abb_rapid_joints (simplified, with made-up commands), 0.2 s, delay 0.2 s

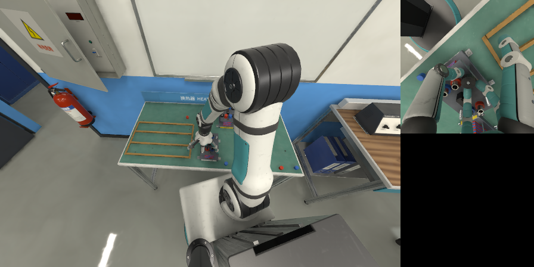R joints -5 15 137 3 29 23, 405 36 99, -3 3 -100, 93 -36 -3, 33, tips 0 -24 146, 90 -30 145, 15 21 147, -14 20 147, -90 -29 145. Torso joints 692. Base. Camera 11 167 828, 56 -16 -82, -27 -96 0
MoveAbsJ [-4.7,14.9,137.3,3.4,29.1,23.0], v10, fine, tool0;
g_MoveTo 33.3;
Set_thumb [0.0,-23.7,146.0];
Set_index [90.5,-29.6,144.6];
Set_middle [14.9,21.1,146.5];
Set_ring [-13.8,20.2,146.6];
Set_little [-90.0,-29.2,144.6];
Set_torso [692.4];
Set_base [0.0,0.0,0.0];

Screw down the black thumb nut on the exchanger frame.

MoveAbsJ [-5.2,13.2,137.7,1.6,29.7,25.2], v50, fine, tool0;
g_MoveTo 35.4;
Set_thumb [0.0,-24.8,146.0];
Set_index [108.2,-34.9,133.1];
Set_middle [15.2,21.3,146.5];
Set_ring [-13.9,20.3,146.6];
Set_little [-107.1,-35.1,133.2];
Set_base [0.1,0.1,0.0];
